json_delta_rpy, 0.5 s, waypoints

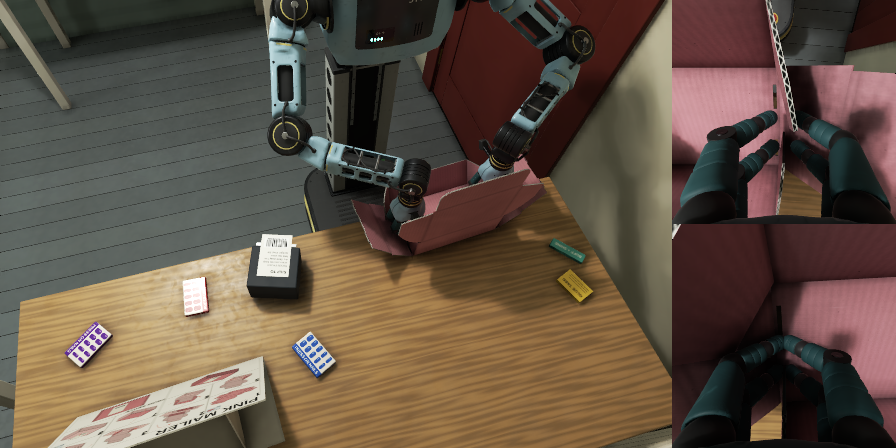R 442 -44 17, 1 0 -100, -4 100 0, 0, tips 19 -5 130, 19 6 130, -19 6 130, -19 -7 130. L 415 198 48, 0 -1 -100, -7 100 -1, 13, tips 19 14 132, 19 -15 131, -19 -13 131, -19 16 131. Base. Camera 1014 -391 1140, -48 13 -87, 26 97 0

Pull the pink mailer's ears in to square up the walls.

{"right": {"position": {"x": 3.1, "y": 2.7, "z": -0.5}, "rotation": {"roll": 0.2, "pitch": 0.5, "yaw": 0.5}, "thumb": {"thumb_x": 0.0, "thumb_y": 5.0, "thumb_z": -3.0}, "index": {"index_x": 0.0, "index_y": -10.0, "index_z": -6.0}, "middle": {"middle_x": 0.0, "middle_y": -11.0, "middle_z": -6.0}, "ring": {"ring_x": 0.0, "ring_y": 11.0, "ring_z": -6.0}}, "left": {"position": {"x": 0.3, "y": -4.8, "z": 0.4}, "grip": 0.00, "thumb": {"thumb_x": 0.0, "thumb_y": -9.4, "thumb_z": 0.0}, "index": {"index_x": 0.0, "index_y": 9.2, "index_z": 0.0}, "middle": {"middle_x": 0.0, "middle_y": 8.8, "middle_z": 0.0}, "ring": {"ring_x": 0.0, "ring_y": -8.8, "ring_z": 0.1}}}
